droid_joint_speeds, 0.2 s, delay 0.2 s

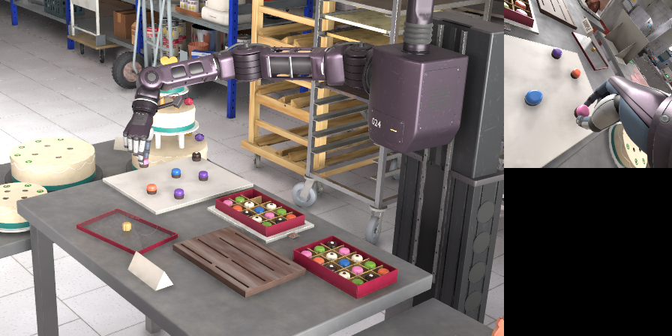R joints 79 60 -86 51 123 -64 -67, 554 -409 56, 0 0 -100, 69 73 0, 11, tips 13 22 104, 13 55 105, 6 37 59, -8 34 53, -18 34 48. Torso joints 644. Base. Camera 1372 1408 828, -49 -79 -37, -85 52 3

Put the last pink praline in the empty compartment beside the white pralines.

[-0.02, 0.38, -0.03, 1.23, -0.29, 0.36, 0.62, 1.00, 0.000, 0.000, 0.000, 0.000, 0.000, 0.000, 0.000, 0.000, 0.000, 0.000, 0.000, 0.000, 0.000, 0.000, 0.000, 0.000, 0.000, 0.000, 0.00]
